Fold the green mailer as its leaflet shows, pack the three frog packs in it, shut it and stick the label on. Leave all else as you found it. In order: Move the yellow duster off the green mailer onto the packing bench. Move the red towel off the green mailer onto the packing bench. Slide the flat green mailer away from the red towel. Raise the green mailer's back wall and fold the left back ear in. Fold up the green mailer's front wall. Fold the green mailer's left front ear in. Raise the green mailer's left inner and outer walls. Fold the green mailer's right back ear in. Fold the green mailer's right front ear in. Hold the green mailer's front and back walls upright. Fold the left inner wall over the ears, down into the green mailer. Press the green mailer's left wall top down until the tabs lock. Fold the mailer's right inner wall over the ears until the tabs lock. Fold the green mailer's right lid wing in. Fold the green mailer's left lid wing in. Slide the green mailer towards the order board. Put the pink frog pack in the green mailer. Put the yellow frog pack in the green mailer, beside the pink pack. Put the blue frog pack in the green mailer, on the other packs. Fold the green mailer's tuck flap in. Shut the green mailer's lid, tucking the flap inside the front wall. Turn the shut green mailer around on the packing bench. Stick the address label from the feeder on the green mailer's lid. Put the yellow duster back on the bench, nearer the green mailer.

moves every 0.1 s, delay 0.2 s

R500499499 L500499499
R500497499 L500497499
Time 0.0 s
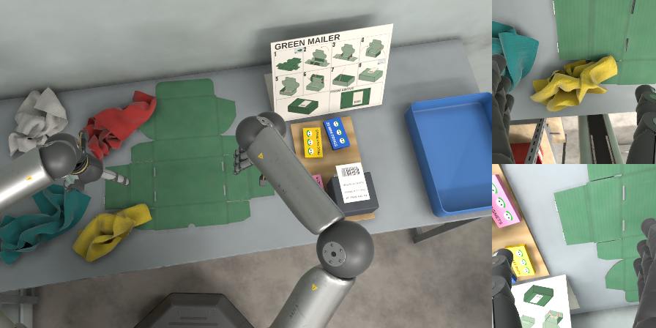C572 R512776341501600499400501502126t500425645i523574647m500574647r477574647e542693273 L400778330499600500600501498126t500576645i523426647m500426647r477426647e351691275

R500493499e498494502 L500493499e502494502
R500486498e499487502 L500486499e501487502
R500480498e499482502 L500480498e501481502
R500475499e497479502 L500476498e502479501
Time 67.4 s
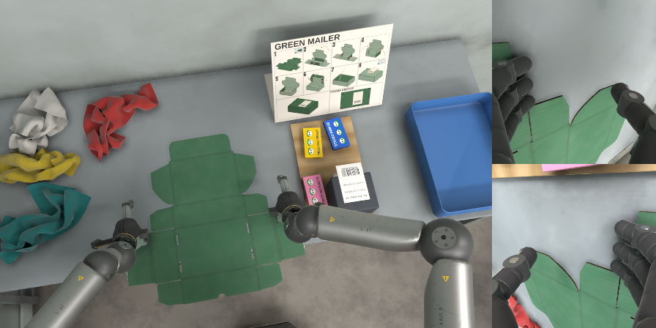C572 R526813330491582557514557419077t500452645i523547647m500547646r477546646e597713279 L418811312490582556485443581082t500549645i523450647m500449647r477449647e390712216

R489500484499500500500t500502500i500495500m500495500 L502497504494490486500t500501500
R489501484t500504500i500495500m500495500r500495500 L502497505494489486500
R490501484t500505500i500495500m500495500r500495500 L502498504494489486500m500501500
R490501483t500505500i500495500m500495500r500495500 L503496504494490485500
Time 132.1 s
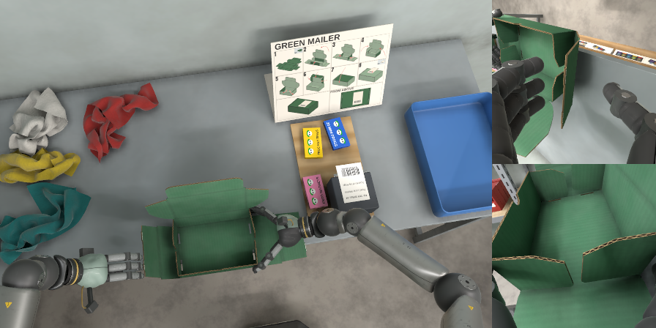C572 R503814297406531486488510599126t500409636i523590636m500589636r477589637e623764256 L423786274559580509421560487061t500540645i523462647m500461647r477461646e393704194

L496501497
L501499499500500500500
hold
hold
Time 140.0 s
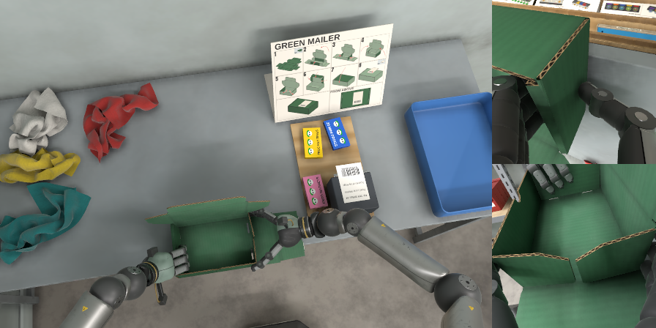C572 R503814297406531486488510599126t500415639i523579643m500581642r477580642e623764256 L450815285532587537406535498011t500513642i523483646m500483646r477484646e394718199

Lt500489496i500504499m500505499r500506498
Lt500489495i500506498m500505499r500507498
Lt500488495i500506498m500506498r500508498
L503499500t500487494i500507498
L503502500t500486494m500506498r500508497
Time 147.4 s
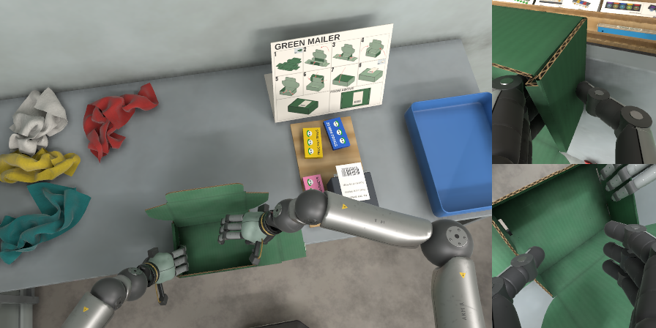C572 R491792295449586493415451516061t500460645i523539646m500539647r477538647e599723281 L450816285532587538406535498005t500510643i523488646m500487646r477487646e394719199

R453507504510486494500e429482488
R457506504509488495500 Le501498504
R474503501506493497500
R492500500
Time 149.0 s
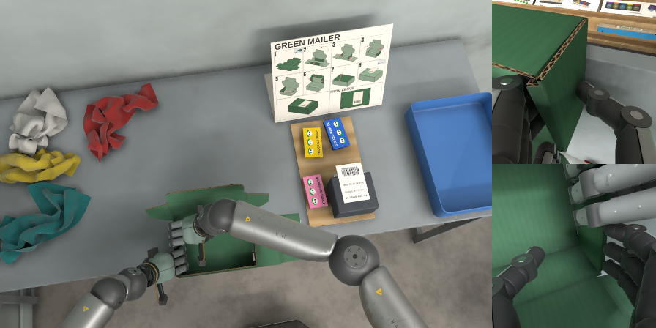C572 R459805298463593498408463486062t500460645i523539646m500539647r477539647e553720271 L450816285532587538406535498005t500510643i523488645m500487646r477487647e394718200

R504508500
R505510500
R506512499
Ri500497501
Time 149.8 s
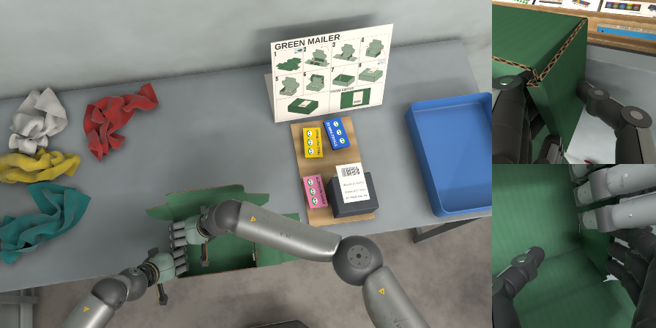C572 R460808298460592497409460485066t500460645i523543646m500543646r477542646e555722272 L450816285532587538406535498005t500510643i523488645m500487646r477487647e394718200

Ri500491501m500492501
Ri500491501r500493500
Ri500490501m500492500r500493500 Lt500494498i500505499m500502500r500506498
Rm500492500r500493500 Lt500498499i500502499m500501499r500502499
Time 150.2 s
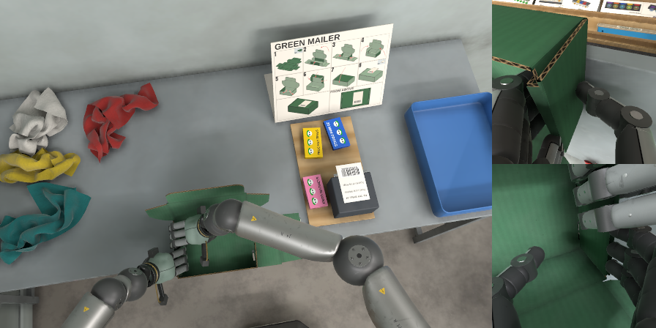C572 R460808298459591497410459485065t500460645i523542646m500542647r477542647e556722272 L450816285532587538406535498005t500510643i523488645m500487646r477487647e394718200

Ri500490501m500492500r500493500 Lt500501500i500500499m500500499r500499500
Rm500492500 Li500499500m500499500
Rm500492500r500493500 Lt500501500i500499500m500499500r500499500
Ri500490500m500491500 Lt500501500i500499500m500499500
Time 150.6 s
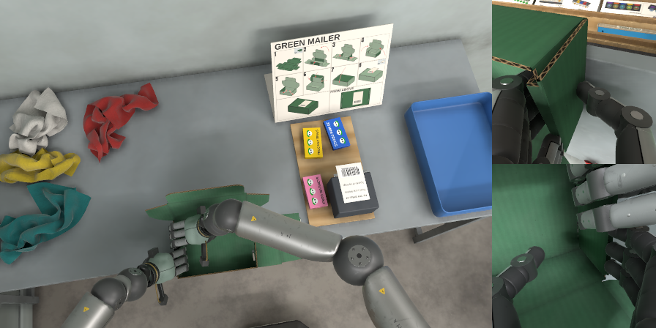C572 R460808298459591497410459485064t500460645i523541647m500541647r477540647e556722272 L450816285532587538406535498007t500511643i523487646m500487647r477486647e394718200

Rr500493500 Lt500503500i500497500m500497500r500497500
Ri500490500r500493500 Lt500508501i500494500m500495500r500495500
Ri500490500 Lt500509501
Rr500493500 Lt500506501
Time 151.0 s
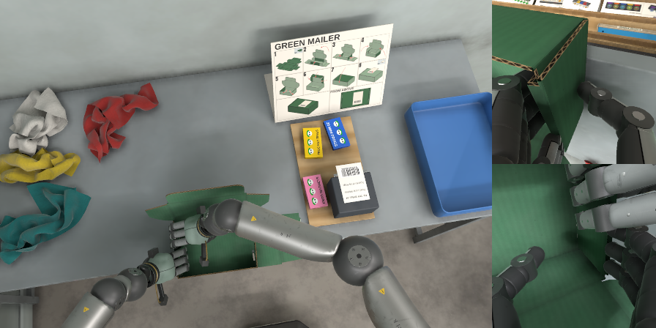C572 R460808298459591497410459485063t500460645i523540647m500540647r477540647e556722272 L450816285532587538406535498010t500513643i523485646m500485647r477485647e394718200

Ri500490500
Ri500489500m500491499
hold
hold
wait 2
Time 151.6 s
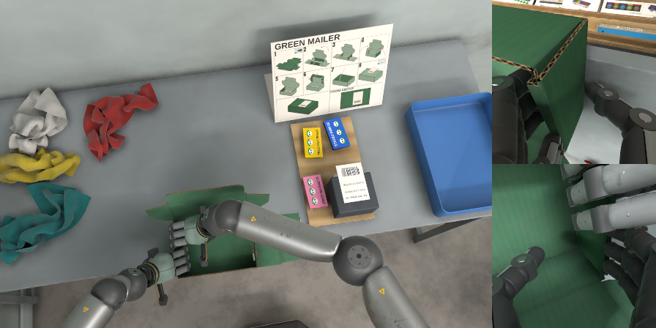C572 R459808298459591497410459486062t500460645i523540647m500539647r477539647e556722272 L450816285532587538406535498022t500520645i523480646m500480647r477480647e394718200

L501500501t500501501
hold
Lt500501500
Rm500491499r500493499 L500499500
hold
Ri500489500
hold
Rr500494500
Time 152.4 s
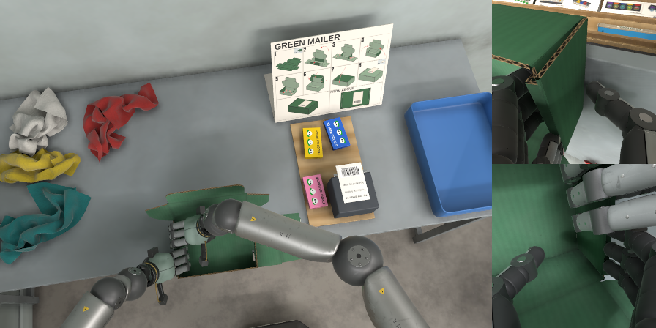C572 R459808297459591497410459486062t500460645i523539646m500539647r477539646e556722272 L450816286532587538406535498024t500522645i523480646m500480647r477480647e394718200

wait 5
R505509499
R504506499
R504504499
R504503499r500495500
R505506499r500496500
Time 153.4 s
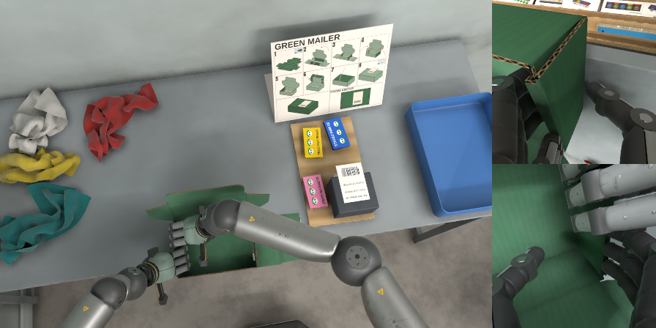C572 R459808297460591497410460486061t500459645i523538647m500538646r477538646e555722272 L450816286532587537406535498024t500522645i523480646m500480647r477480647e394718200

R506509499i500492500m500494500r500497500
R507512500i500493500m500495500r500498500
R507514500i500493500m500495500r500499500
R507514500i500493500m500495500
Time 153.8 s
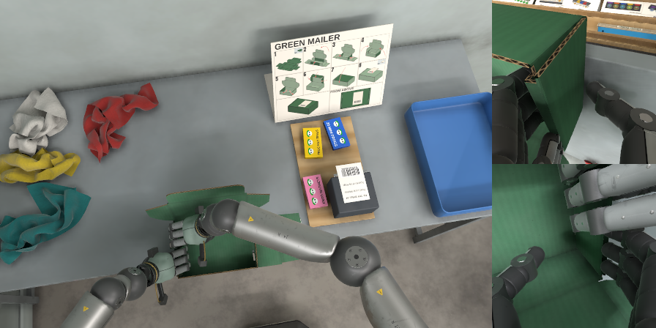C572 R459808297460592497409460486060t500459645i523537647m500537646r477536647e554722272 L450816286532587538406535498024t500522645i523480646m500480647r477480647e394718200

R506514499
Ri500492500m500494500
Rr500497500
hold
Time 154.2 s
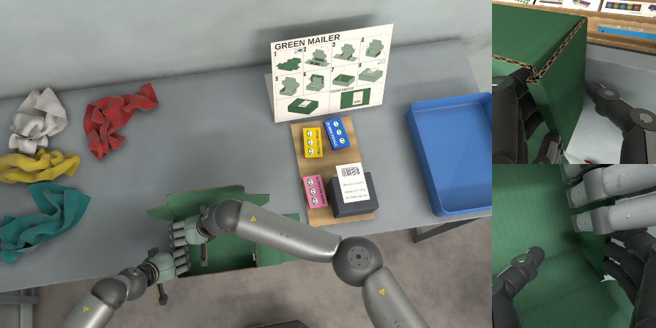C572 R459808298459591497410459486062t500459645i523539646m500539647r477539646e555723272 L450816285532587538406535498024t500522645i523480646m500480647r477480647e394718200

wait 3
Rm500494499
hold
hold
R506503499i500491501m500494500 Lt500504500i500497501m500496500r500497500
R507494499 Lt500505500i500495501m500495500r500495500
R507486500
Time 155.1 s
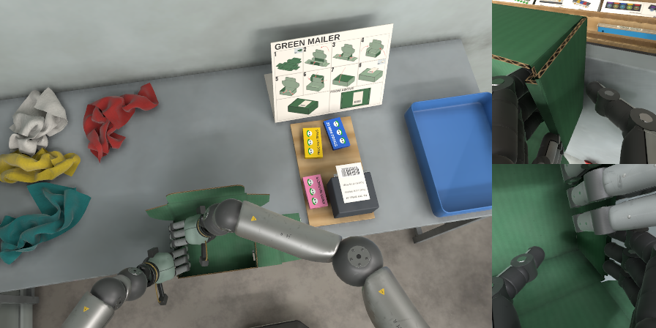C572 R459808298459591497410459486062t500459645i523540646m500539646r477539646e555723272 L450816286532587538406535498024t500522645i523480646m500480647r477480647e394718200

R509480500r500500501 L502497499499500501500t500501500i500499500m500499500r500499499
R520479500i500502500m500503500r500502500 L503490499496500503500t500503500i500497500m500497500r500497500
R533481503i500506500m500505501 L503483500492499505500r500497500
R540483505i500507500r500502500 L503479501490499506500
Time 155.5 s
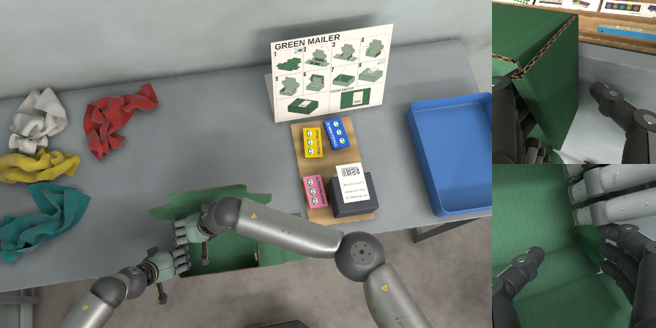C572 R462803298462593498408462486057t500459645i523532647m500534646r477537647e557719273 L450816286532587537406535498032t500526645i523476647m500476647r477476647e394718200

R538485504m500503500r500501500e535490511 L503481501490499506500
R524490502 L501488500493499504500
hold
hold
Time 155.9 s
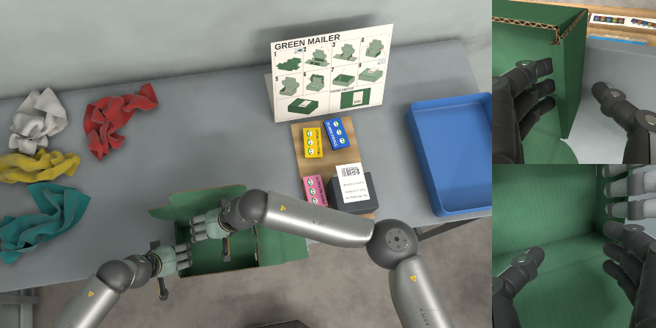C572 R477796300462593498408463486062t500459645i523538647m500539647r477539647e574715279 L450808286524594526404527493037t500528645i523473647m500473647r477473647e397714208

hold
hold
R503499500
R504499500
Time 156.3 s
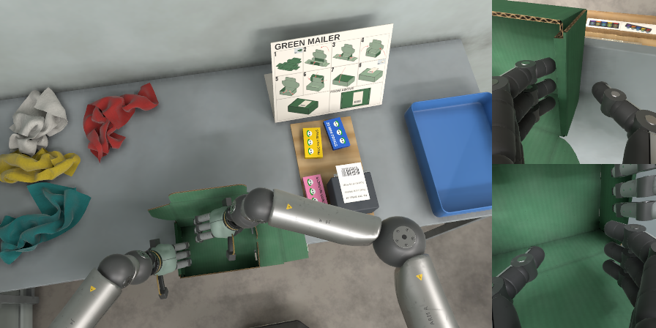C572 R478795300463593498408463486062t500459645i523539647m500539647r477539647e575714280 L450808286523594523404526491037t500528645i523473647m500473647r477473647e397714209

R503499500 L502499499
hold
hold
R502499499 L503494501494500502500
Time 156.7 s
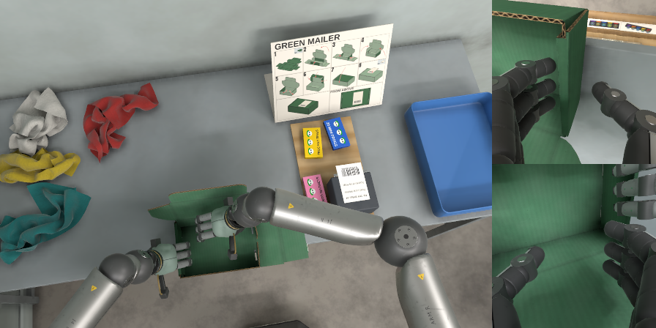C572 R479795300463593498408463486062t500459645i523539647m500539647r477539647e576714280 L450808286523595523404525492037t500528645i523473647m500473647r477473647e397714209

L505489503488500503500t500501500i500499500m500499500r500499500
L507486506486500504500
L505488504486500503500
L498492501492500496500t500501500
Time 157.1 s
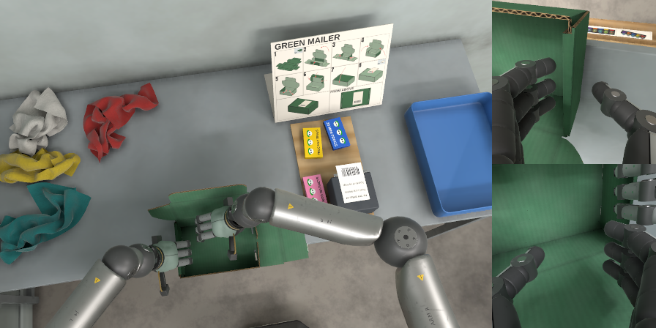C572 R479795300463593498408463486062t500459645i523539647m500539647r477539647e576714280 L451806286521597515403523490038t500529645i523473647m500473647r477473647e400712215

L490497498499499487500
L485499497502500483500
L485500498503500484500
L490503499502500490500
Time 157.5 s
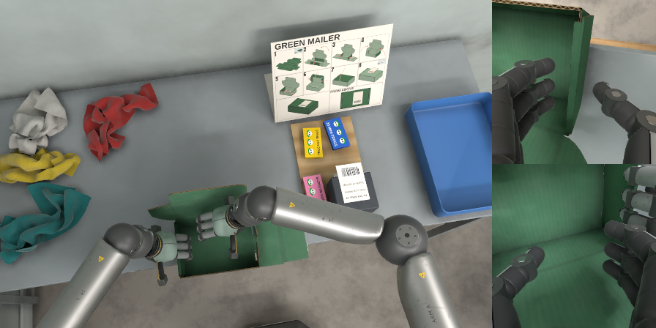C572 R479795301463593498408463486062t500459645i523539647m500539647r477539647e576714280 L450803287527596504405528486039t500529645i523472647m500472647r477472647e402711219

L496506499e500502499
L500508500e502500505
L501510499
L500511498
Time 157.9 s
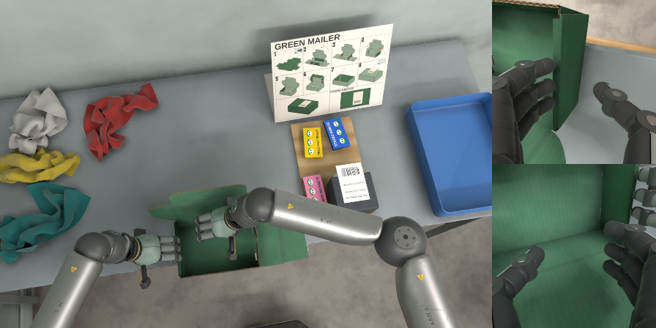C572 R479795300463593498408463485062t500459645i523539647m500539647r477539647e576714280 L445804287542591506410542487040t500530645i523472647m500472647r477472647e399713214

L499514498
L500514498i500501500r500501500
hold
Li500503500m500503500r500503500
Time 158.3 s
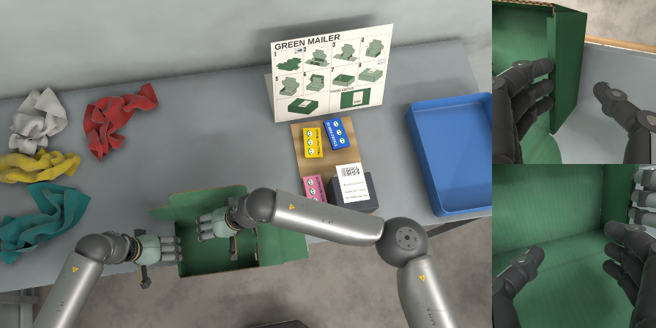C572 R479795300463593498408463485062t500459645i523539647m500539647r477539647e576714280 L445806287543590507411544488042t500530645i523470647m500470646r477470647e399714214

Li500504500r500504500
Lm500504500
Li500505501r500505500
Lm500504501
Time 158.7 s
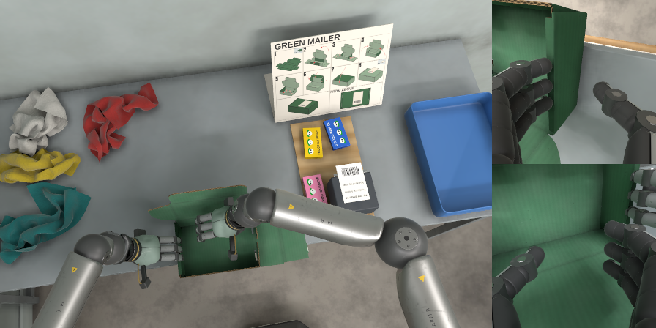C572 R479795300463593498408463486062t500459645i523539647m500539647r477539647e575714280 L445806287544589507411545489042t500530645i523470646m500470646r477470646e399714214

Li500506501m500505501
Lr500505500
Lr500505500
Li500506500m500505500r500505500
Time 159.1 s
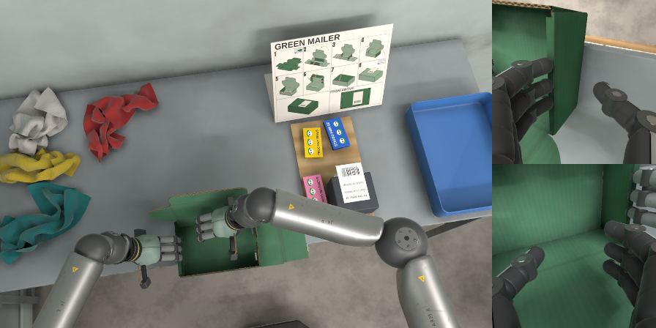C572 R479795300463593498408463486062t500459645i523539647m500539647r477539647e575714280 L446806287544589506411545489041t500530645i523470647m500470646r477470646e400714214

Lr500506500
Li500506500m500505500
hold
Li500506500m500505500
L500510497499499504500t500502500i500504500m500503500r500504500
L505503498498499509500t500503500i500503500m500502501r500502501
L510495498497500514500i500502500m500501501
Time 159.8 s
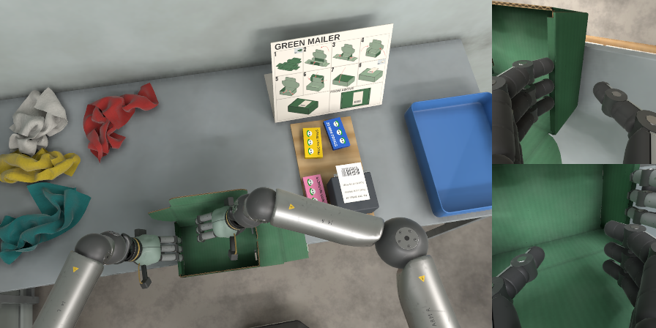C572 R479795300463593498408463486062t500459645i523539647m500539647r477539647e575714280 L446806287544589506411545489040t500530645i523471647m500471646r477471646e400714214

L513489499497500515500r500501500
L515485499498500515500i500499500m500498500r500498500
L514480500498501515500i500497500m500497500r500497500
L513480499498501514500i500496500r500496500
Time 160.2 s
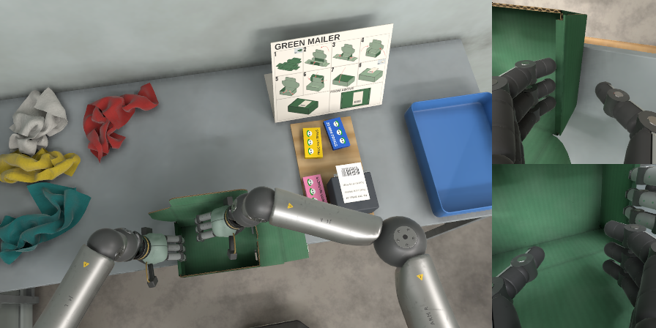C572 R479796301463593498408463486062t500459645i523539647m500539647r477539647e576714280 L448804287531595504406532487042t500532645i523473646m500473647r477473647e401712218

L508488499499500508500
hold
R500500499
hold
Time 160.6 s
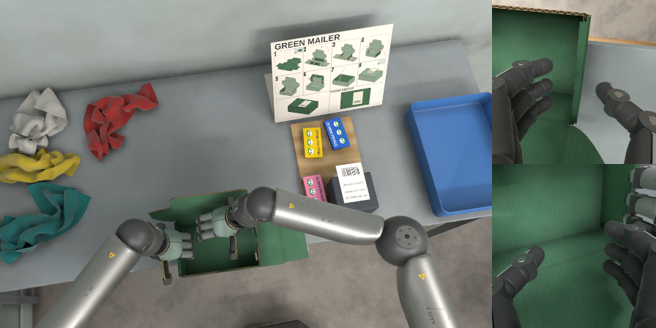C572 R479795300463593498408463486062t500459645i523539647m500539647r477539647e576714280 L452797287515599502402515488044t500532645i523470647m500470647r477470647e406707225

hold
hold
hold
L501499498
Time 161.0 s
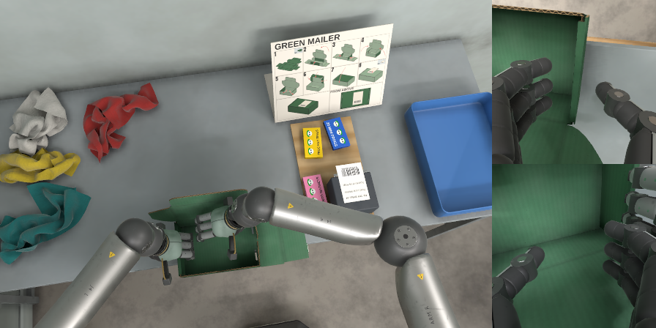C572 R479795300463593498408463486062t500459645i523539647m500539647r477539647e576714280 L452798287514599502402514487045t500532645i523469647m500470647r477469647e406707225

hold
hold
hold
R520497495499503502500t500502500i500498500m500498500r500498500 L510499500500500503500t500501500i500499500m500498500r500499500e507493510
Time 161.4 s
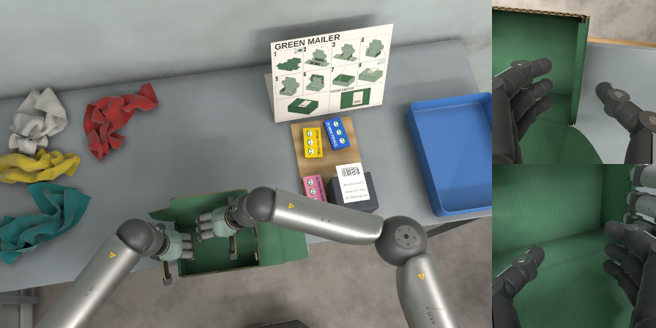C572 R479795301463593498408463486062t500459645i523539647m500539647r477539647e576714280 L452798287514599502402514487045t500532645i523469647m500470647r477469647e406707225

R538494490497505504500i500499500m500499500r500499500 L519499500499500506500t500503500i500497500m500496500r500497500e514486519
R548493489496505505500t500508499i500496499m500496499r500496499 L525497500499500507500e519489523
R547493489496505505500t500502500i500498500m500497500r500498500 L525497499499500506500e520490522
R544493489496505504500t500506500i500496500m500496500r500496500 L522499499499500506500e520489521
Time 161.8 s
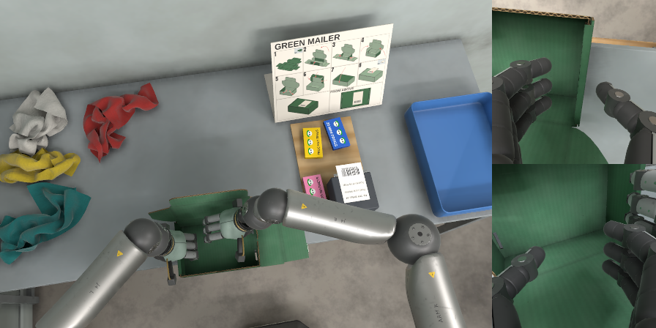C572 R484795299461592498408461489061t500460645i523538647m500539647r477538647e587716281 L454798287511599502401512487046t500533645i523469647m500469647r477469647e409704229

R542496489496505504500t500499500i500500501m500500501r500500501 L519501499500500506500t500501500i500499500e521491520
R544503491498502506500t500498500i500501500r500501500 L515508499
R547512494499498507500m500501500r500501500 L512514500
R548516496500496507500 L510518500
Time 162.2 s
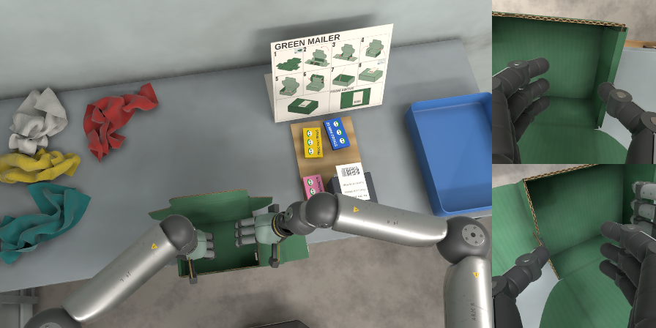C572 R506792294454589496411454499053t500465645i523535647m500535646r477535647e611718280 L465798287501600500401501487051t500535645i523467646m500466647r477466647e417699237

R547517496500496508500 L509518500
R548517496500496508500e546508473 L508519500500500500500
R546518496501496507500e541505472 L508520499
R539528495502496505500e529509477 L505526499
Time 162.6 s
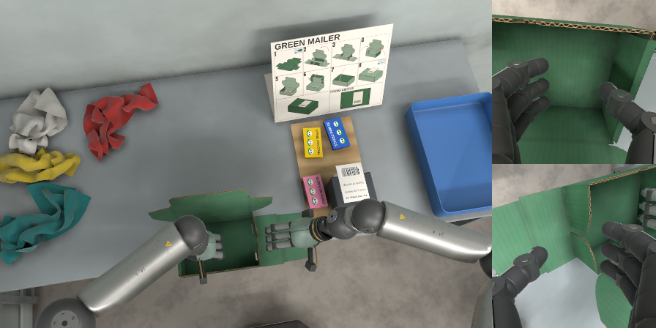C572 R523797292446584494416446497056t500463645i523536647m500536647r477536647e635725270 L469804287500600500401500487051t500535645i523466646m500466647r477466647e421703241

R530537495502497502500e516512484 L501530499e504523505
R517526497 L499520499e503518503
L499507499
hold
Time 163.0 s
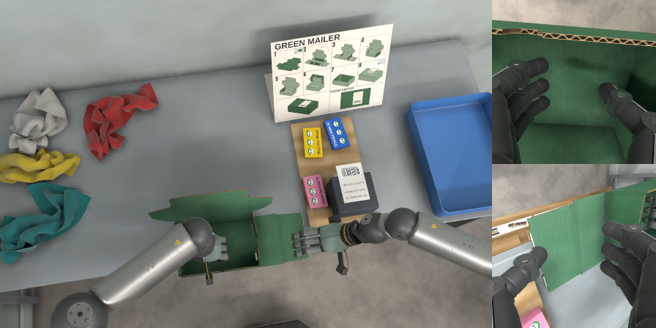C572 R543809290439579492422438491056t500463645i523536647m500536647r477536647e648728260 L471816288500600500401500487051t500535645i523466646m500466647r477466647e423710244

hold
hold
hold
R499500499 L499499500
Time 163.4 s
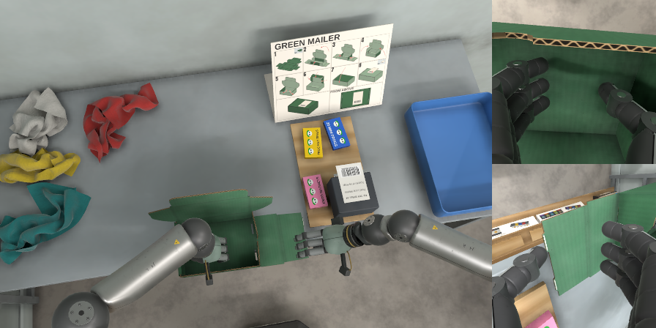C572 R544812290439579492422438490056t500462645i523536647m500536647r477536647e649729259 L471818288500600500401500487051t500535645i523466646m500466647r477466647e423712244

R497500499 L498499500
R497499498
R498499499
hold
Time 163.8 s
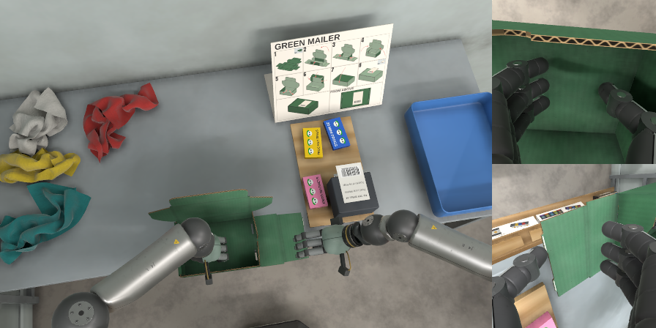C572 R543812290439579492422438490056t500462645i523536647m500536647r477536647e649729259 L471818288500600500401500487051t500535645i523466646m500466647r477466647e423712243

hold
R501508497500499500500 L501509498
R501517496 L502517497500499500500
R499523497500499500500 L502513497
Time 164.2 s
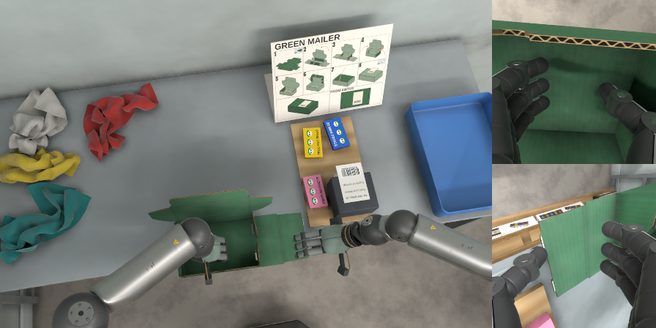C572 R543812290439579492422438490056t500462645i523536647m500536647r477536647e648729260 L471818288500600500401500487051t500535645i523466646m500466647r477466647e423712243

R497522500 L500511497
R497515500 Lr500498500
R496505500 Li500498501m500497501
R485499498 Lr500497501
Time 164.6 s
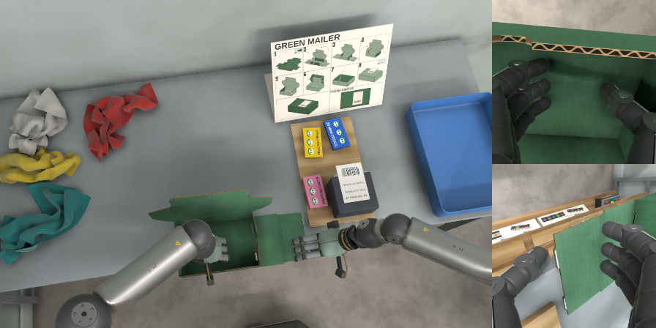C572 R543821289439579491422438489056t500462645i523536647m500536647r477536647e646733260 L472820288500600501401500487051t500536645i523467646m500468646r477468646e424713244

R475496497 Lm500496501
R480492498500500501500 Li500497501r500496501
R493487499 Lt500498501
R500485500500500502500 Lm500496501r500496501
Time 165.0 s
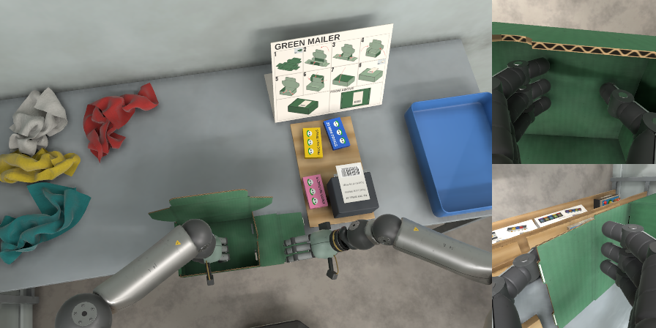C572 R537822288439579491422438489056t500462645i523536647m500536647r477536647e642735262 L472820288500600501401500487051t500536645i523467646m500468646r477468646e424713244

R500482500500500504500 Lm500495501r500496501
R497470500499500509500e512492494 Li500497502r500495501
R494458500498500514500e517490490
R490458500498500516500e513495491
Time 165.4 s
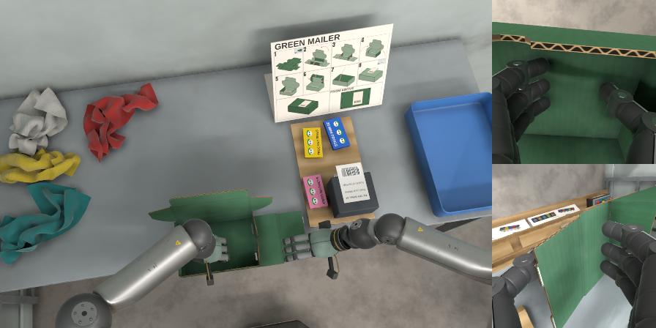C572 R536815288436576491424435489057t500462645i523536647m500536647r477536647e644734261 L472820288500600501401500487051t500536645i523467646m500467646r477467646e424713244

R486465501498500515500t500501500 Lm500495501
R483470500498500514500 Li500496501r500495501
R481471500498499514500t500502500
R478475500498499514500
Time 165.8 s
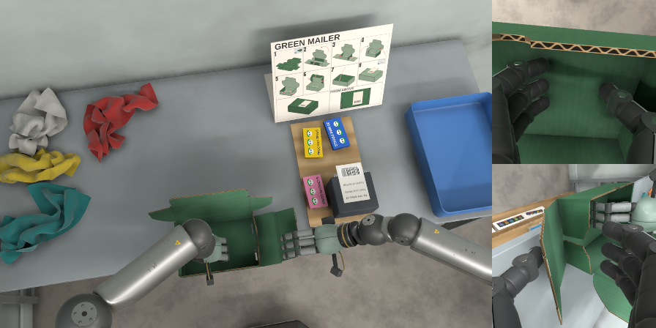C572 R530797288420559489442419492057t500461645i523536647m500536647r477536647e650731258 L472820288500600500401500486052t500536645i523467646m500466646r477467646e424713244

R475480500498500515500 Lm500495501
R472484500498500515500t500502500
R471486500498500514500t500502500
R463490499498500512500t500502500 Li500496502
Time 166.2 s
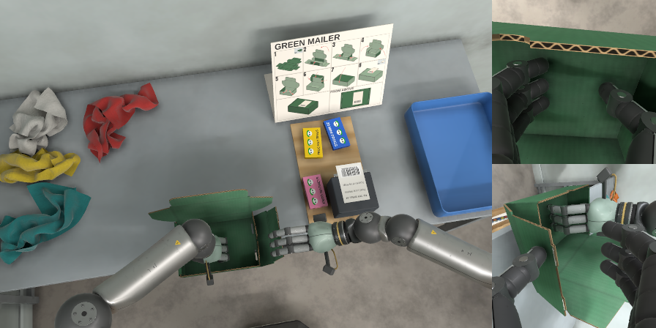C572 R521787288409540487460408495057t500462645i523536647m500536647r477536647e649735257 L471820288500600500401500486052t500535645i523466646m500466646r477466646e424713244

R458495498499500509500t500502500e474518511
R470498498500501506500t500502500e481511509
Re493504503 Lr500495501
Li500495501m500496501
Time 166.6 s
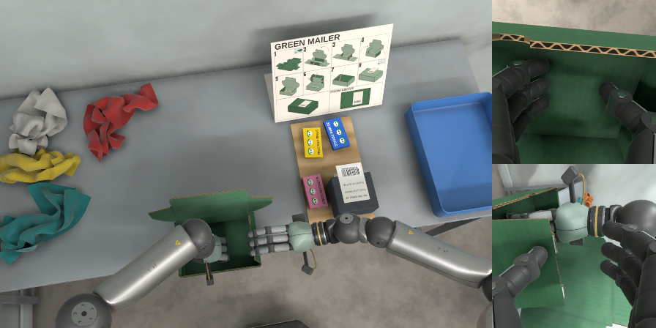C572 R505783288404525486475403497056t500463645i523536647m500536647r477536647e640743260 L471820288500600500401500486052t500535645i523467647m500466646r477466646e424713244

R502500500500500499500
R513502502500500495500
R525504505501500491500 Lt500500501
R532504506501500489500t500499500
